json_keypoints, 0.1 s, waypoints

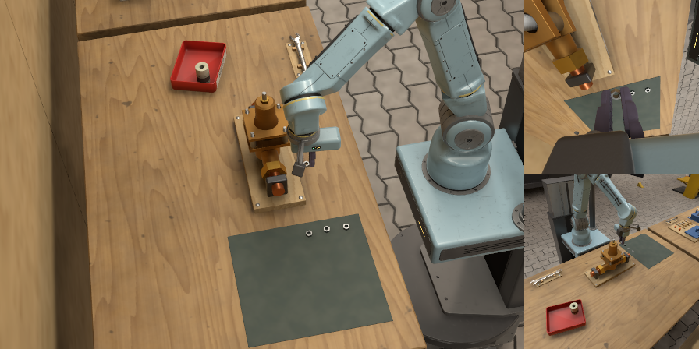R 460 72 125, 0 -2 -100, -100 10 0, 12. Base. Camera 693 1210 1480, -8 -64 -77, -98 18 -5
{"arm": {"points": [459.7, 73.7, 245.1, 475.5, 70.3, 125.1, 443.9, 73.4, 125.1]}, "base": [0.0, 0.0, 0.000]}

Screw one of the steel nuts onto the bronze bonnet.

{"arm": {"points": [486.4, -15.5, 301.6, 499.0, -17.6, 181.8, 476.6, -17.5, 181.5]}, "base": [0.0, -0.2, 0.000]}
